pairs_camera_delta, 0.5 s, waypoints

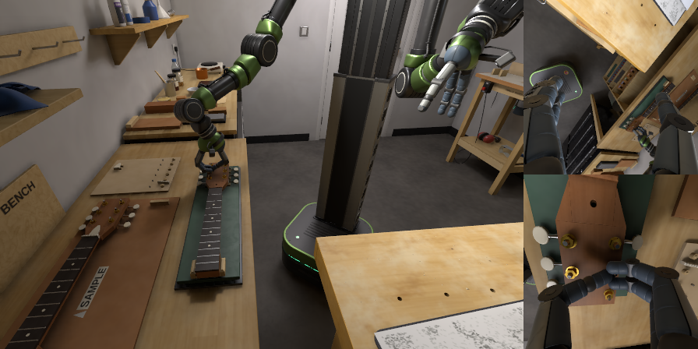R -184 -11 927, -12 84 52, -96 4 -29, 0, tips 0 -7 128, 12 4 128, -12 4 128. L 402 -153 588, -22 89 40, -78 8 -62, 126, tips 0 75 145, 12 -74 147, -12 -74 147. Base. Camera 557, -2 -83 -56

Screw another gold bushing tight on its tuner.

R: position x=-7 y=+0 z=+2 rotation rx=+1.2 ry=+63.8 rz=+42.5 thumb thumb_x=+0 thumb_y=+5 thumb_z=-2 index index_x=+0 index_y=+0 index_z=+0 middle middle_x=+0 middle_y=+0 middle_z=+0 | L: position x=+0 y=+1 z=-1 rotation rx=+0.1 ry=+0.0 rz=-0.1 | base forward=+0 left=+0 turn_left=+0.0
